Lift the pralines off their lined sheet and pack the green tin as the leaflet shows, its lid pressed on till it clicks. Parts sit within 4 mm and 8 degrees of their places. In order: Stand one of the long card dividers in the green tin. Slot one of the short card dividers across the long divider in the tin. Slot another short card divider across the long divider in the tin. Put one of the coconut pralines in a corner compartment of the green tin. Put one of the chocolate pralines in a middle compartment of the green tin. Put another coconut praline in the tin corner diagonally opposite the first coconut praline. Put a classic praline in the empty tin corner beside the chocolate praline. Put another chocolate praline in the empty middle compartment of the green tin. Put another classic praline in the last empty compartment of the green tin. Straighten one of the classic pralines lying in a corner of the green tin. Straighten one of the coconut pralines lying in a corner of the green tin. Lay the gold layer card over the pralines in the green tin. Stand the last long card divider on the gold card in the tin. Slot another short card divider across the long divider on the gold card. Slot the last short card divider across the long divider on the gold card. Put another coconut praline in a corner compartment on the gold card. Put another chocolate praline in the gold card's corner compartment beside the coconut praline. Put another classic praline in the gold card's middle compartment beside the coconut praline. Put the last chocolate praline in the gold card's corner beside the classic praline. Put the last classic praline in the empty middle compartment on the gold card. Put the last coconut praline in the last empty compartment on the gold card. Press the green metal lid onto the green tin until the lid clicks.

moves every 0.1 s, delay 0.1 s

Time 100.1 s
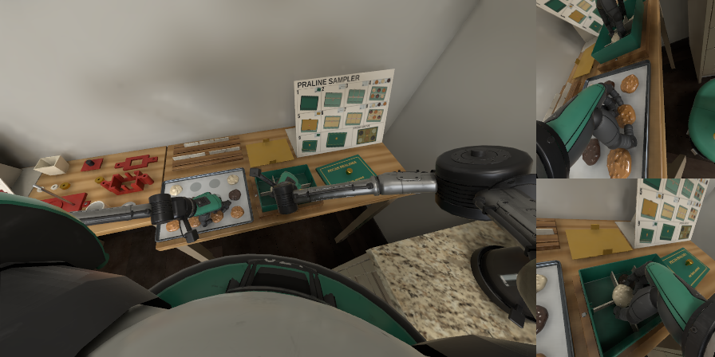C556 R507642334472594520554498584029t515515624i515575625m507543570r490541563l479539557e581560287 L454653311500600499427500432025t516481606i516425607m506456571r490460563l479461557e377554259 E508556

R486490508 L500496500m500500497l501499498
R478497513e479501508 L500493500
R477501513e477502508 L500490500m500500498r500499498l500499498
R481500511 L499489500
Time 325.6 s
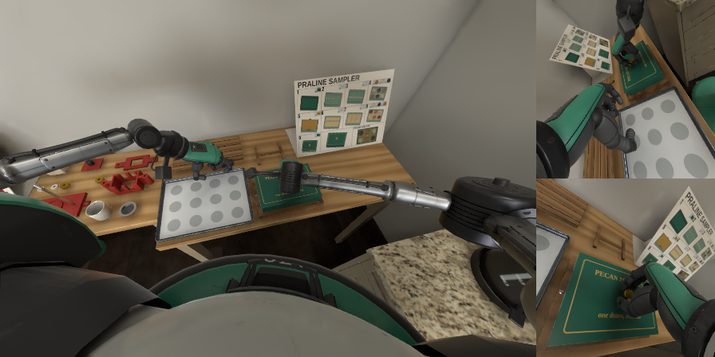C556 R514632335505600504513496599015t517533624i520564625m503563626r490540566l479539560e588569278 L458614329500600500408500461035t515488611i515419612m506456574r490460566l479461560e377549264 E508556

Ri501497500
hold
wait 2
Rt499504499m500495498
Rt500501500i500501500m500500501
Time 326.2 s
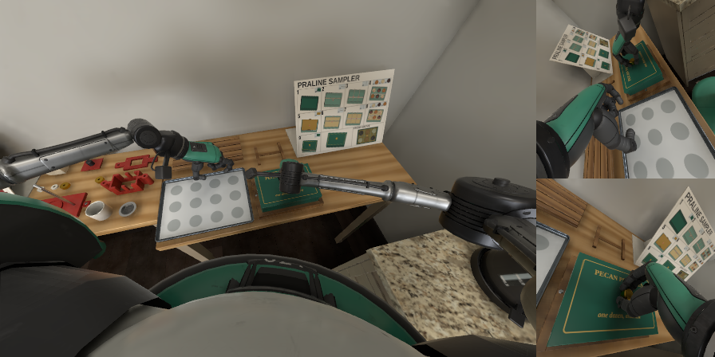C556 R514632335505600504513495599014t518534624i521562625m502563627r490540566l479539560e588569278 L458614330500600501408500461035t515488611i515419612m506456574r490460566l479461560e377549264 E508556

Rt500499500m500501500
Rt500498500i500502500m500502500
Rt499498500i500503500m500503500
Rt499497500i500503500m500503500
Rt498489500i500508500m501510499
Rt497480500i501512500m501516498
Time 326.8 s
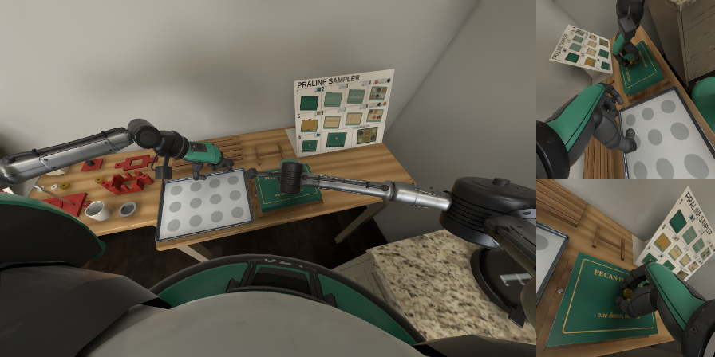C556 R514632335505600504513495599019t519532623i521566625m503566626r490540566l479539560e588569278 L458614330500600500408500461035t515488611i515419612m506456574r490460566l479461560e377549264 E508556

Rt496478501i502510500m503513499
Rt496480501m503505500
Rt497486500m502499500
Rt497490500
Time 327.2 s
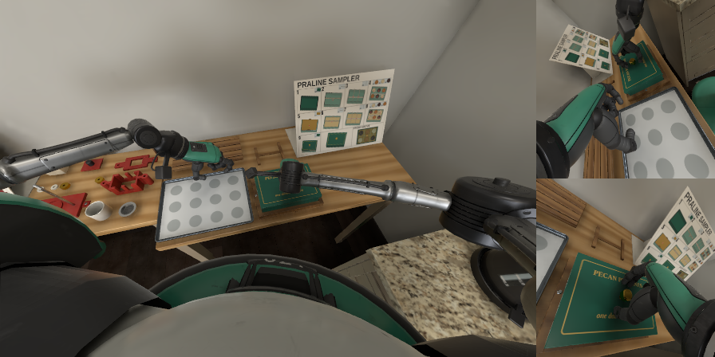C556 R514632335505600504513495599050t515513624i523577626m506580625r490540566l479539560e588569278 L458614330500600500408500461035t515488611i515419612m506456574r490460566l479461560e377549264 E508556

R500499499i501500500
R500494499t499496500
R501484500t500502500
R503474500t502508500e507488503
